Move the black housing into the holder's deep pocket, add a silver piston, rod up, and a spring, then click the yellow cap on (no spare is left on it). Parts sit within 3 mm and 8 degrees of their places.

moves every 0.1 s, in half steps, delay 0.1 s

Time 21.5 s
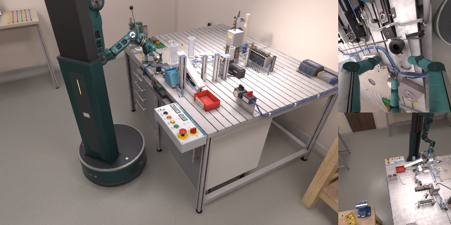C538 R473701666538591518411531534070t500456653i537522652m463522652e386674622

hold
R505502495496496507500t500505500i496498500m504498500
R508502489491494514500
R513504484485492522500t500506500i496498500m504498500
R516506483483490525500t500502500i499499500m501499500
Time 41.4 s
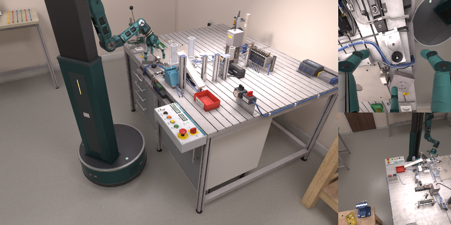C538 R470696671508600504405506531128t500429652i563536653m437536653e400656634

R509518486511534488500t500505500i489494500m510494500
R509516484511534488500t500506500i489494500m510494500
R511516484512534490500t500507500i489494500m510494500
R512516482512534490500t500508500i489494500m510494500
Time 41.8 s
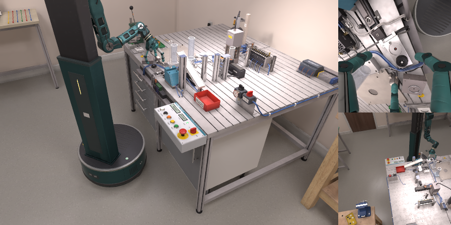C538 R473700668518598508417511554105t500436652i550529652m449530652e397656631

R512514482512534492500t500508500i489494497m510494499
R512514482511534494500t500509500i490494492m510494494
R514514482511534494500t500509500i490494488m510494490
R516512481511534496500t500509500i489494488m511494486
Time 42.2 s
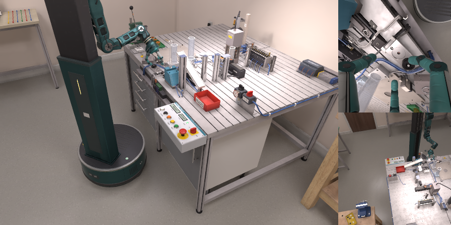C538 R476703664526596512434509574077t500446652i536521649m462522650e397656631

R516510481511534498500t500512494i490494492m510494490
R516510481512534500500t500512489i491495496m510494494
R518508479510536502500t500511487i492495499m509495499
R520506480510536502500t500511490i495497499m507496499
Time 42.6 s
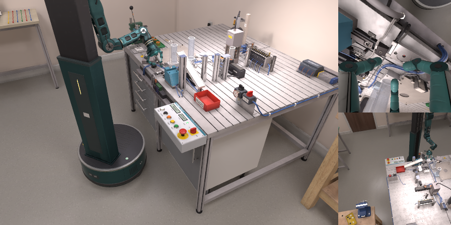C538 R479705660531594513455503589047t500461646i524514637m475514637e399656631

R520506480509534504500t500509495i495497500m505497500
R520506480507534507500t500507498m504498500
R521504478506536509500t500505500
R521506478506536511500t500505500
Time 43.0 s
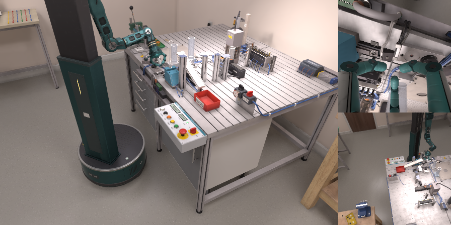C538 R483707656531594511479496598028t500473637i517510637m482510637e405655634

R520508480506534511500t500506500
R518508481504534513500t500505500
R517508479503534515500t500501499i497498498m503498498
R517508479503532517500t500501500i499500500m501500500
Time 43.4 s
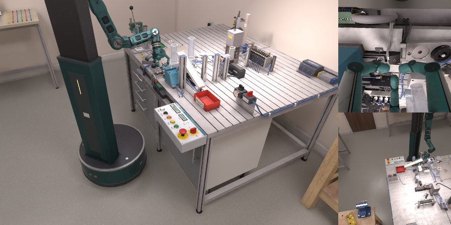C538 R488709651525596507506491599022t500480637i516509637m484509637e414653637

R518510479501532516500t500501500
R518512481498532518500
R514512480498530520500
R514510482498530520500
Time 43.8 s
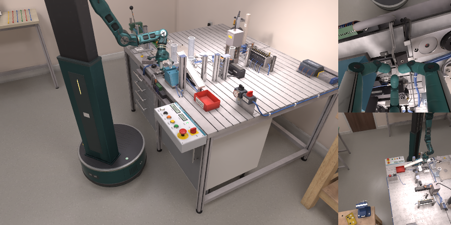C538 R491711646514599503531493595019t500481636i515509636m485509637e426648639

R511510484496526518500
R509508487497520516500
hold
R500500498500504502500
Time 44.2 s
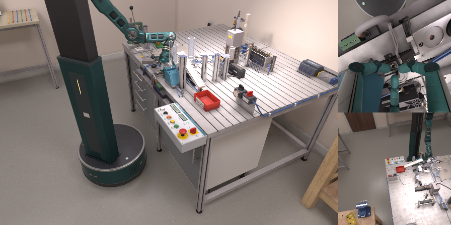C538 R493713643501600500549500587019t500481636i515509636m485509637e439640640

hold
hold
R500508500
R500518500
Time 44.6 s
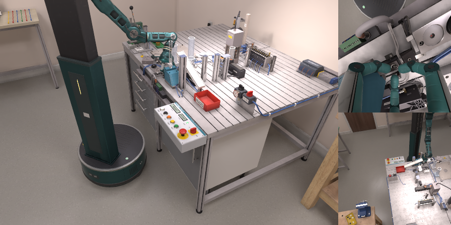C538 R493713643500600499550500586019t500481636i515509636m485509637e440639640

R500520500
R500516500
R500510500
R500508500
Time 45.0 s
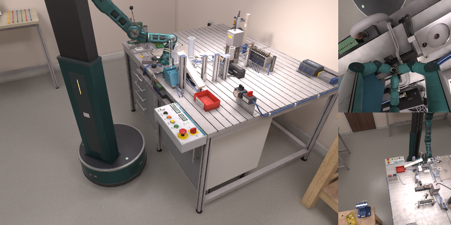C538 R493717643500600499550500586019t500481636i515509636m485509637e442638641

hold
hold
Rt500503500i498499500m503499500
Rt500505500i496498500m504497500
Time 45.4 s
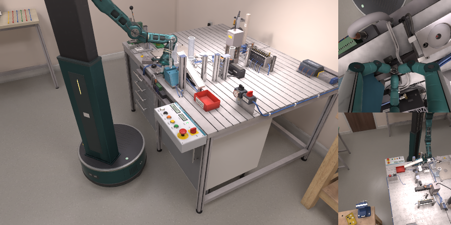C538 R493718643500600499550500586019t500481636i515509636m485509637e442637641

Rt500505500m505497500
Rt500504500i496498501m505497500
Rt500499500i496498501m500500499
Rt500500499i499500500m501499499
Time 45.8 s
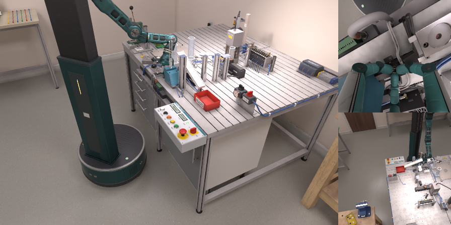C538 R493718643500600499550500586010t500486637i511506637m488507638e442638641

Rt500502498i498499497m504498497
Rt500503498
R500500500
R500496500t500502499i498499499
R500490500
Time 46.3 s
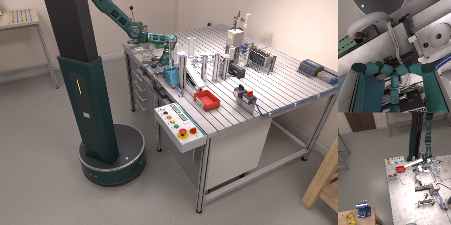C538 R493718643500600499550500586010t500486636i511506636m489507637e442638641

R500480500
R497474504498498500500
R490474518495488497500
R482480537491478492500
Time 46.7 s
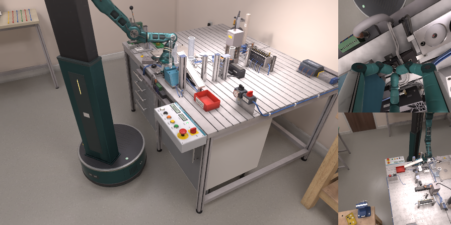C538 R493714643501600499550501587010t500486636i511506636m489506636e440639641

R476486548488472489500
R473490552486470489500
R473494554486470491500
R471496553487468495500
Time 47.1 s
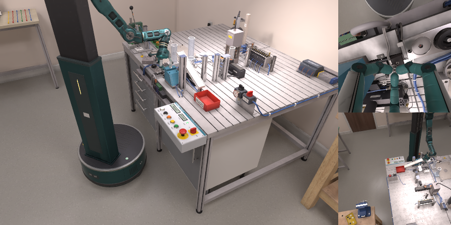C538 R488711652508599491533505594010t500486636i511506636m489506637e431644645

R466496548492468500500
R462498545497466504500
R457500540502466509500
R456500534506468511500
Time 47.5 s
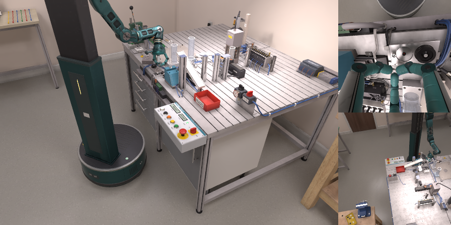C538 R481710662512598487510512599010t500486636i511506636m489506637e423647649

R458500528509470514500
R458500524511472515500
R465500520512476513500
R473502513510482510500
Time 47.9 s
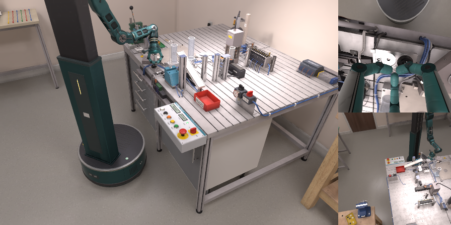C538 R472710669505600495486506599010t500486636i511506636m489506637e416650647

R484502507507490507500
hold
hold
hold
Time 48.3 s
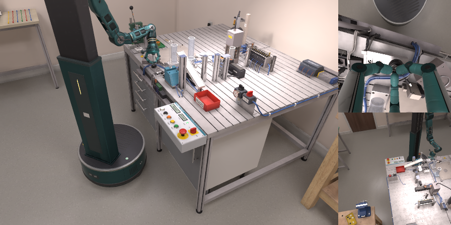C538 R468710671500600500477500597010t500486636i511506636m489506637e414651645

R502500509
R503502517
R503504515
R501508506
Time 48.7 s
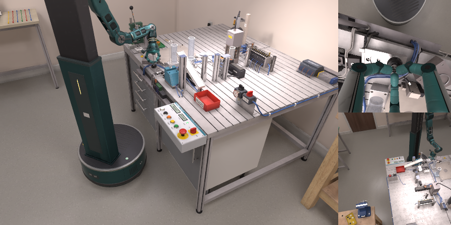C538 R469710673500600500478500597010t500486636i511506636m489506637e415650647

R500508500i498498498m503497498
R500508500i498498498m503497498
R500508498i498498498m502497498
R500508500i498498498m502497498
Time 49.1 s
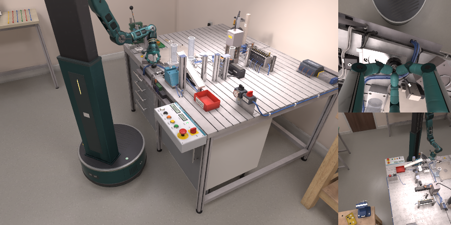C538 R469712673500600500478500597010t500486636i511506636m489506637e415650647

R500510500
R500510500i498498498m502497498
R500510500i498498498m502497498
R500508500i498498498m502497498
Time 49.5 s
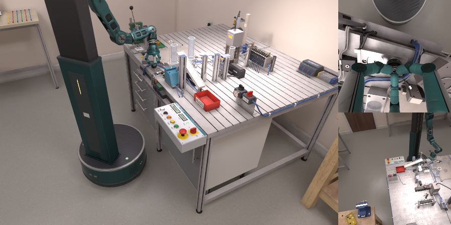C538 R469714673500600500477500597010t500486636i511506636m489506637e415650647

Ri498498498m502497498
Ri498498498m502497498
Ri498498498m502497498
Ri498498498m502497498
Ri498498499m502498499
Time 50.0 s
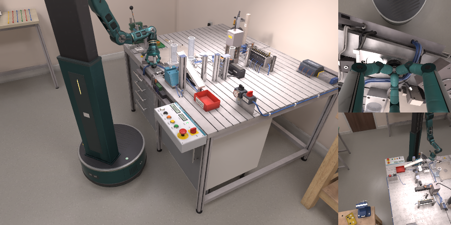C538 R469715673500600500478500597010t500486636i511506636m489506637e415650647

R500498500t500501500i499499500m501499500
R500496500t500499500i501500500m499500500
R500492500t500498500i501501500m499501500
R498488500500498500500t500497500i502501500m498501500
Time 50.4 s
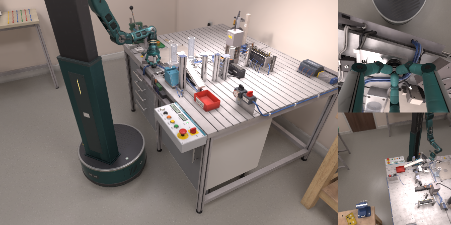C538 R469714673500600500478500597010t500485636i511506636m489506637e415650647

R498482502500494498500t500493500i507504500m493504500
R497476504503490495500t500489500i511506500m489507499
R494472507506480491500t500489500i511507500m489507499
R492472511506472489500t500493501
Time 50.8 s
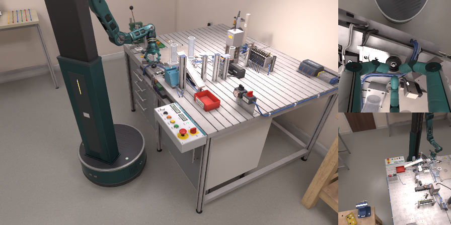C538 R468710674502600502472499596029t500476636i519511636m481511636e413651646

R491476513507468485500t500497500m496502500
R491480514507468485500i502501501
R491486514507468485500
R493488515506468483500
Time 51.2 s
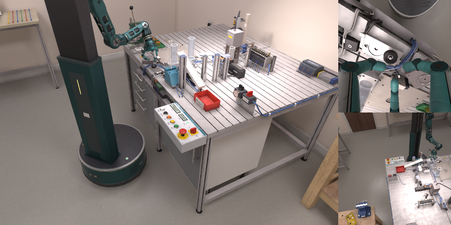C538 R467705677511599508450498587041t500471636i525514636m475514636e406654641

R491490516506466483500
R488490520506466483500
R485492525506468483500
R484492529506468483500
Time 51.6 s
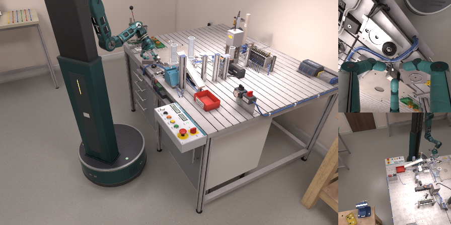C538 R465703681521597516431503572041t500471636i525514637m475514636e399656635

R480494539505468485500
R476494546505468485500
R470494559507466485500
R465498574504466489500
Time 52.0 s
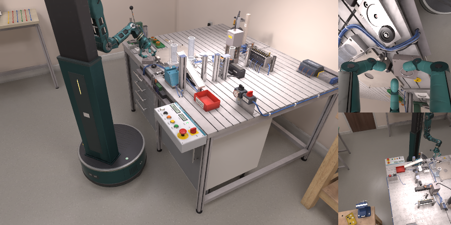C538 R460701690527593525416510554041t500471636i525514637m475514636e394657631

R458506585496472499500
R457516589488476508500
R463522584481482514500
R469526573474488519500
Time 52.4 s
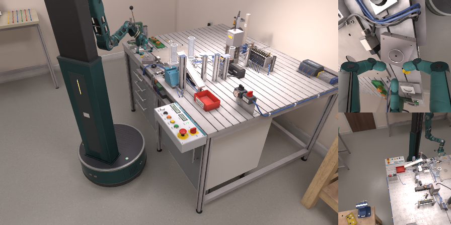C538 R451703708521594526407511535041t500471636i525514637m475514636e395656637

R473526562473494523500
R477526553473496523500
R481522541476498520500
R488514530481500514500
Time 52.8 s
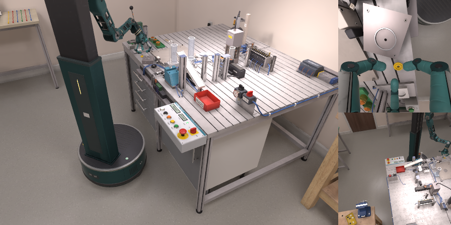C538 R446709720505600506404503529041t500471636i525514637m475514636e402650657

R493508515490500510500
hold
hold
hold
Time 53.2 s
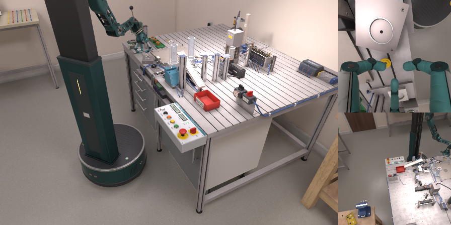C538 R444711723499600500404500529041t500471636i525514637m475514636e405645667

R511504504
R522510511
R530522514
R529532516
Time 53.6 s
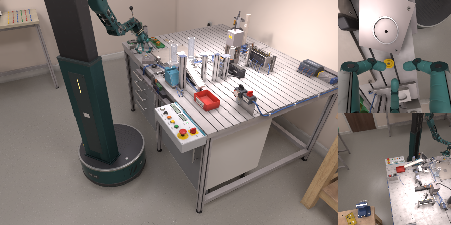C538 R447712724499600500404500529041t500471636i525514637m475514636e406644668

R518536510
R507532504
R500526498
R500518500
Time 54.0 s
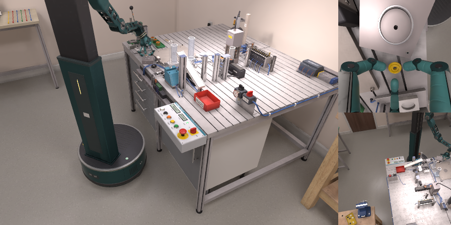C538 R450720726499600500404499529041t500471636i525514637m475514636e410639674

R498510500
hold
hold
hold
Rt500506500i495497499m504498500
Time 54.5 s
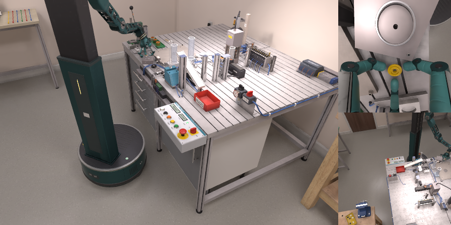C538 R450721726500600500404500529041t500471636i525514637m475514636e410638675

hold
Rt500505500i496497500m504498500
Rt500503500i496498500m504498500
Rt500502500i496498500m504498500
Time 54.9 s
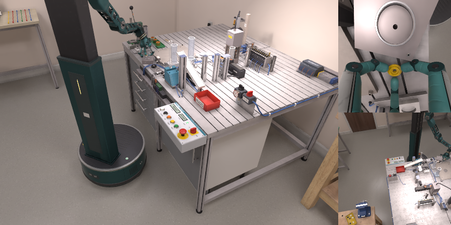C538 R450721726500600500404500529031t500477636i520512636m479512636e410639674

Rt500503500i496498500m504498500
Rt500498500i500500501m504498500
Rt500500499i499499499m501500499
Rt500502498i496498497m503498497
